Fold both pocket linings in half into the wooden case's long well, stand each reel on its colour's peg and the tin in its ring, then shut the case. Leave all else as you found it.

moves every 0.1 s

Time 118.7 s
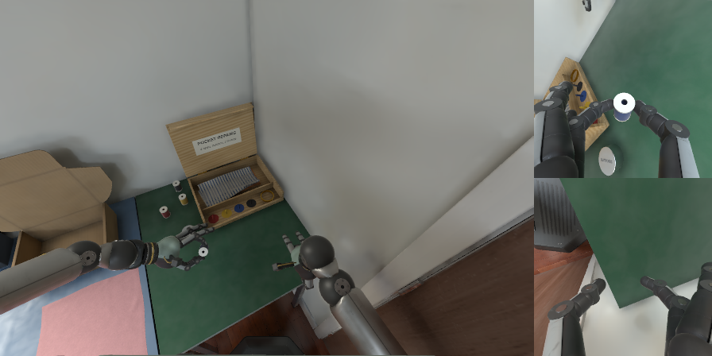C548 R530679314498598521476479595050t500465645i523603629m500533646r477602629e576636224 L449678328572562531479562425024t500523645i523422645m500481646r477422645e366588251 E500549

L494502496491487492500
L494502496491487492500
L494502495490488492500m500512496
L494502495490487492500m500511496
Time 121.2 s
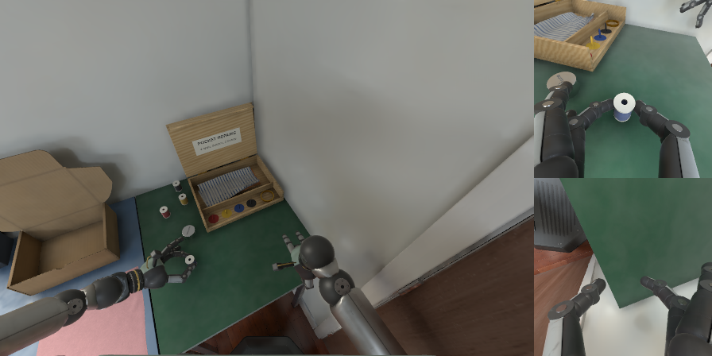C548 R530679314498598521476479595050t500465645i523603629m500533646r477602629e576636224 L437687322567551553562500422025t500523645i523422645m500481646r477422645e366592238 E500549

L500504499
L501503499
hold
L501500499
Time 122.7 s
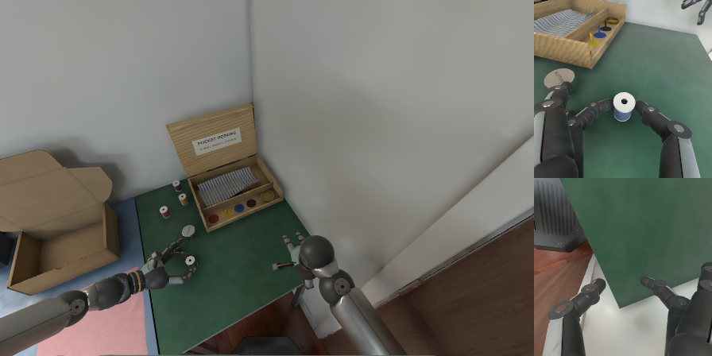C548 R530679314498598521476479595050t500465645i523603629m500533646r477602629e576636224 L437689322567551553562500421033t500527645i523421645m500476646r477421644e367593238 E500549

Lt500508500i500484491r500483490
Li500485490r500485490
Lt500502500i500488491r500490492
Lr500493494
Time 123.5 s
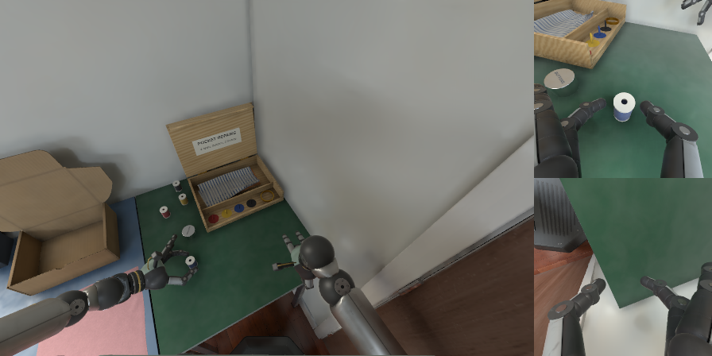C548 R530679314498598521476479595050t500465645i523603629m500533646r477602629e576636224 L437689322567551553562500421049t500534645i523398630m500468646r477397629e367593238 E500549

L501498500
hold
L500498499
L500497499
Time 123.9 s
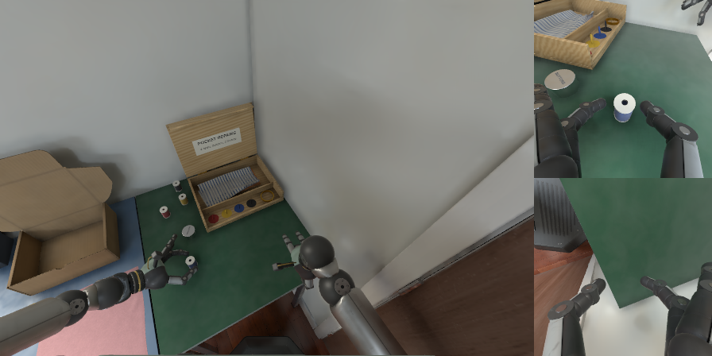C548 R530679314498598521476479595050t500465645i523603629m500533646r477602629e576636224 L437689322567551553562500422049t500534645i523398630m500468646r477397629e367593238 E500549

L501493499
L501488499
L501483499
L501479499
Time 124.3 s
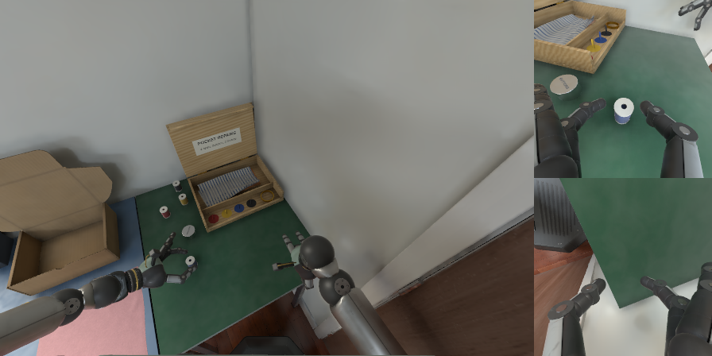C548 R530679314498598521476479595050t500465645i523603629m500533646r477602629e576636224 L437684322567551553562500421049t500534645i523398630m500468646r477397629e365589237 E500549

L501477499
L501477499
L501479499499500501500
L501481500499501502500
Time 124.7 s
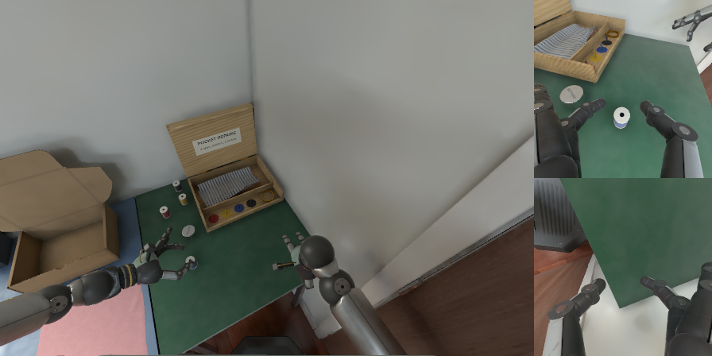C548 R530679314498598521476479595050t500465645i523603629m500533646r477602629e576636224 L437675322567552553562500422049t500534645i523398630m500468646r477397629e362581238 E500549

L501487500499502506500
L501494499499504510500
L503499500498505514500
L503502500497506516500
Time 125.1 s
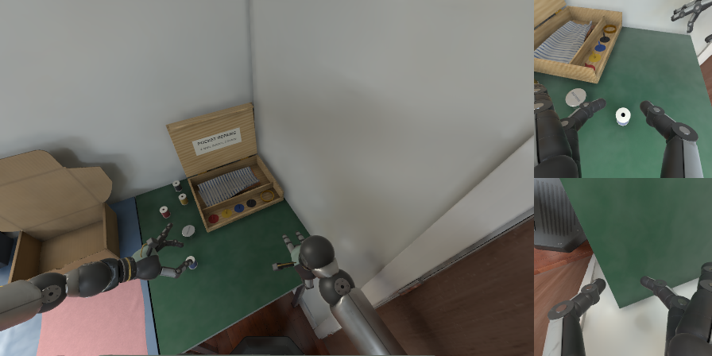C548 R530679314498598521476479595050t500465645i523603629m500533646r477602629e576636224 L437672322561562549558507419049t500534645i523398630m500468646r477397629e360576240 E500549

L503503500497506517500
L502504500496506517500
L502504499496507517500
L502504500497507518500
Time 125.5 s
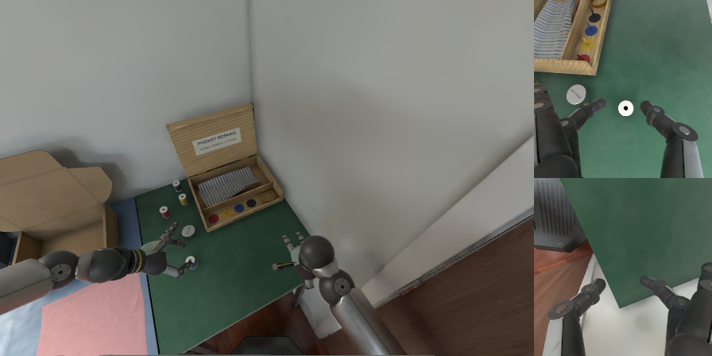C548 R530679314498598521476479595050t500465645i523603629m500533646r477602629e576636224 L437674323548578540547516413049t500534645i523398630m500468646r477397629e361579244 E500549

L503504500497506517500
L503504500496506517500
L503504500496506517500
L503504500497506517500
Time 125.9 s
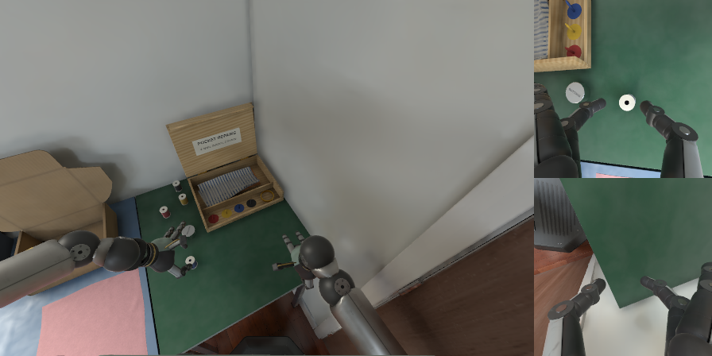C548 R530679314498598521476479595050t500465645i523603629m500533646r477602629e576636224 L438677323530590532533522408049t500534645i523398630m500468646r477397629e365587250 E500549

L503505500497506518500
L503505499496506518500
L503504500496506516500
L503504500497506515500
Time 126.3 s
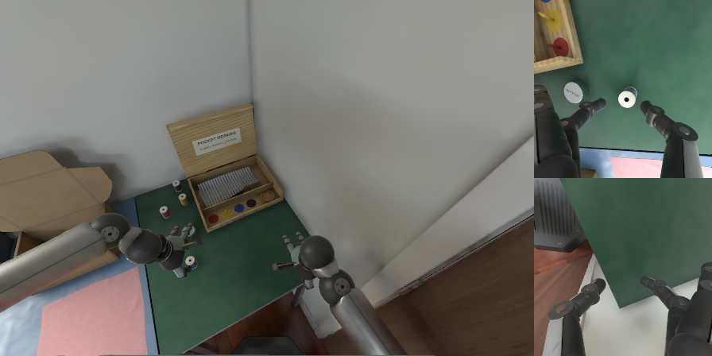C548 R530679314498598521476479595050t500465645i523603629m500533646r477602629e576636224 L438679323509596526519524405049t500534645i523398630m500468646r477397629e373597260 E500549

L502503499498504512500e517512525
L502502499499502508500
L501501500499501504500
L501500499
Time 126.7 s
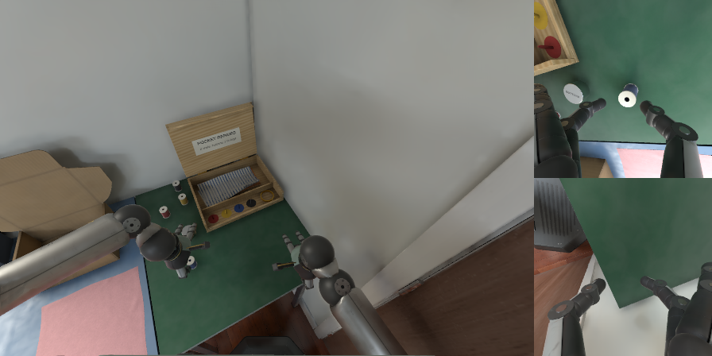C548 R530679314498598521476479595050t500465645i523603629m500533646r477602629e576636224 L438680323498597524511524404049t500534645i523398630m500468646r477397629e378600266 E500549

hold
hold
L501502498t500498500m500501501
L501506498t500495500m500505501
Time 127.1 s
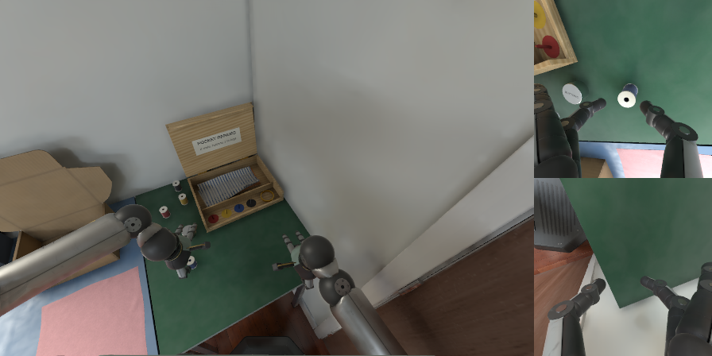C548 R530679314498598521476479595050t500465645i523603629m500533646r477602629e576636224 L438681323498597524511524404048t500534645i523398630m500468647r477397629e378600267 E500549

L501511498t500491500m500508500
L501514498t500489500m500510500
L500514499t500497499m500505499
L501512499t500488496i500502501m500519494r500502502
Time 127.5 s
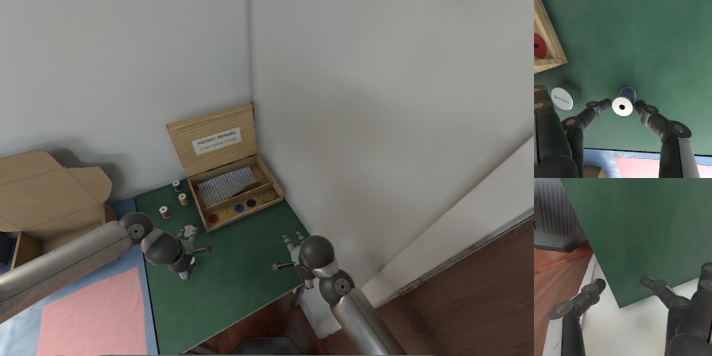C548 R530679314498598521476479595050t500465645i523603629m500533646r477602629e576636224 L438687322498597524511524404031t500525645i523398630m500477646r477397629e379602265 E500549

L501508499t500498500i500499499m500502500r500500499
L501504499t500498500m500502500r500500499
Lt500489497i500499499m500518493r500501501
Lt500477491i500503502m500535482r500503502
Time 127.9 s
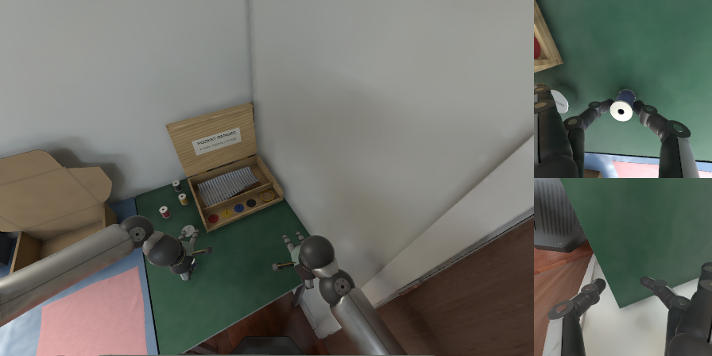C548 R530679314498598521476479595050t500465645i523603629m500533646r477602629e576636224 L438689322498597524511524404024t500523644i523401632m500481645r477401633e379603264 E500549

Lt500473487i500506505m500539477r500505504
L501498499t500474488i500506505m500536480r500507505
L501495500i500504503m500535481r500506505e499497504
L501489500t500475489i500504503m500534482r500507505
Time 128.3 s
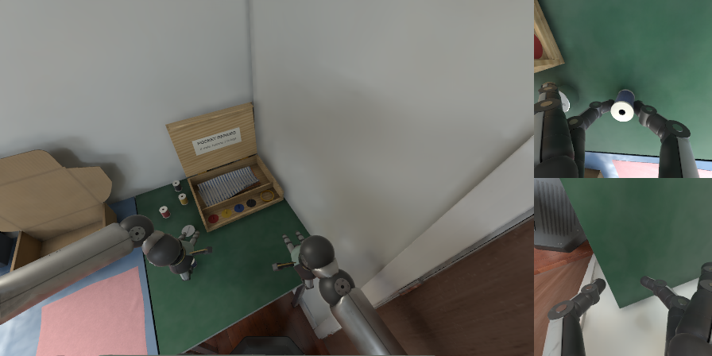C548 R530679314498598521476479595050t500465645i523603629m500533646r477602629e576636224 L439687322498597524511524404022t500522644i523408638m500482645r477407637e379602265 E500549

L500479499t500476490m500534483r500507504
L501470499m500533483r500504502e497488513
L502465503500501501500r500504502e497481522
L505466507500503501500t500477491i500501501m500532484r500506503e499478527
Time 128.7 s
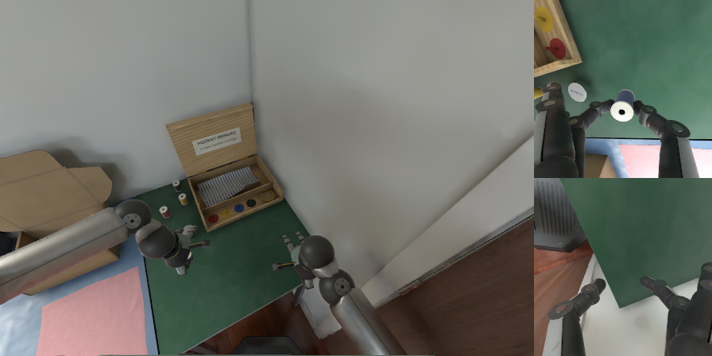C548 R530679314498598521476479595050t500465645i523603629m500533646r477602629e576637224 L439675324498597524510525404022t500522644i523410640m500482645r477414641e377597270 E500549

L511472516500506500500e504479531
L517480524499509500500t500478491r500505503e510483534
L522487532499512500500m500531485r500504502e515484537
L525492538500514500500m500530486e518481539
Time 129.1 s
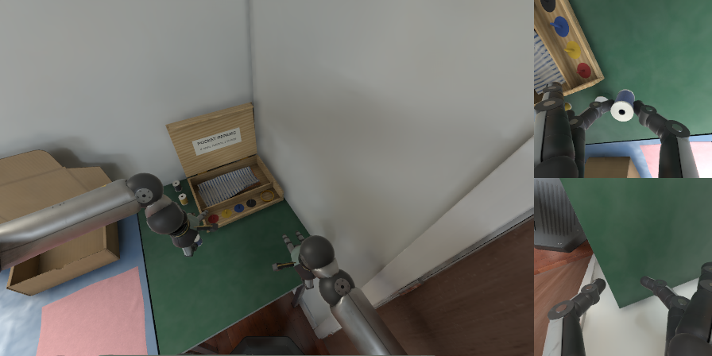C548 R530679314498598521476479595050t500465645i523603629m500533646r477602629e576636224 L447667335502597524495524403023t500522644i523411640m500482645r477420645e381589284 E500549

L526496540500514500500t500479492e521481538
L528498543500515500500e525485536
L529499544500516500500t500480492m500529487r500501500e529493531
L529499544501516500500e531498527
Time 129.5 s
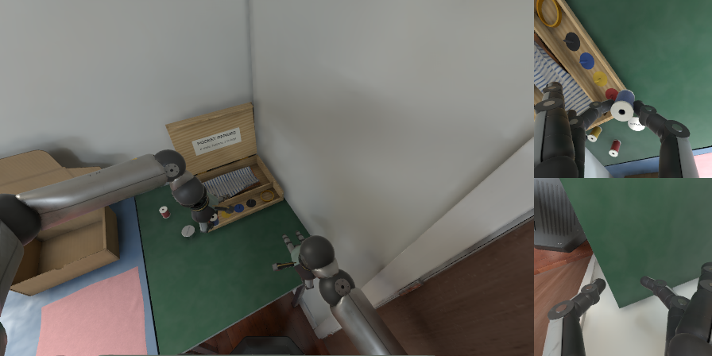C548 R530679314498598521476479595050t500465645i523603629m500533646r477602629e576636224 L459667354507597522473523407023t500522644i523411640m500482645r477422645e391583299 E500549

L529499544501516500500m500528487e533498526
L528500543501516500500t500481493e535497525
L526502540501515500500m500527488
L523506534501512500500
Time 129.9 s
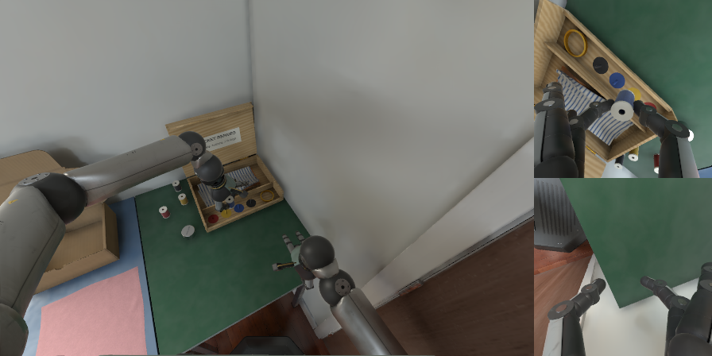C548 R530679314498598521476479595050t500465645i523603629m500533646r477602629e576636224 L471668372511597521452524415023t500522644i523411640m500482645r477422645e406581309 E500549

L517512525501509499500
L509518514500505500500t500482493m500526489
L504518506500503500500
L502514501m500525489
